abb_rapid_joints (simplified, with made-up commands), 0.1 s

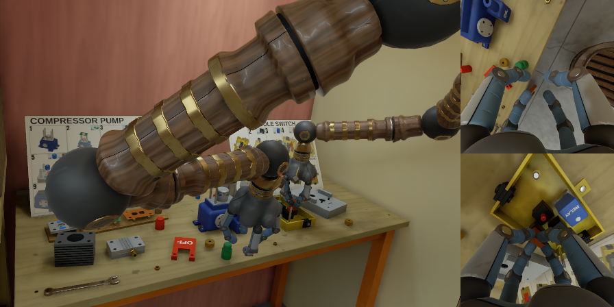R joints 68 60 -106 93 51 -79 48, 632 -426 59, 6 -11 -99, 97 -23 8, 22, tips 0 -19 177, 12 1 175, -1 23 178, -15 0 175. L joints 46 53 -120 125 -154 79 -34, 476 -1 110, 31 -19 -93, -56 -83 -2, 43, tips 0 31 178, 31 0 179, 0 -31 179, -31 0 179. Torso joints 618. Camera -85 634 601, 69 -66 -29, -66 -74 11
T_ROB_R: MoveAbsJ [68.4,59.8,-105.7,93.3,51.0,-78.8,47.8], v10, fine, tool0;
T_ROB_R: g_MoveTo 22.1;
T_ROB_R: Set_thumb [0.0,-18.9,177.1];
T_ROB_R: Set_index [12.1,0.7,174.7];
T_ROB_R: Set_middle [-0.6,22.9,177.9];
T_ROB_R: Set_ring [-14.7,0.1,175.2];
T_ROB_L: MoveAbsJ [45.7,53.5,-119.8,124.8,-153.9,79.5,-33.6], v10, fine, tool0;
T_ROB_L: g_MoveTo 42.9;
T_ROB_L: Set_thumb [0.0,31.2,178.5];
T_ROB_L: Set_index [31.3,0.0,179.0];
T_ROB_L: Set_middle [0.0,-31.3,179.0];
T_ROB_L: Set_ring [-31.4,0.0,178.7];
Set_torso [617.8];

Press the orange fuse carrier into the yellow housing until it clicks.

T_ROB_R: MoveAbsJ [68.4,59.2,-106.1,92.6,50.6,-78.1,47.6], v60, fine, tool0;
T_ROB_R: g_MoveTo 7.3;
T_ROB_R: Set_thumb [0.0,10.9,155.3];
T_ROB_R: Set_index [-8.9,2.6,161.7];
T_ROB_R: Set_middle [-0.6,-26.2,133.1];
T_ROB_R: Set_ring [8.3,6.1,160.3];
T_ROB_L: MoveAbsJ [45.7,53.5,-119.7,124.8,-153.8,79.5,-33.6], v10, fine, tool0;
T_ROB_L: g_MoveTo 43.0;
T_ROB_L: Set_thumb [0.0,31.5,178.6];
T_ROB_L: Set_index [31.7,0.0,179.1];
T_ROB_L: Set_middle [0.0,-31.7,179.1];
T_ROB_L: Set_ring [-31.3,0.0,178.9];
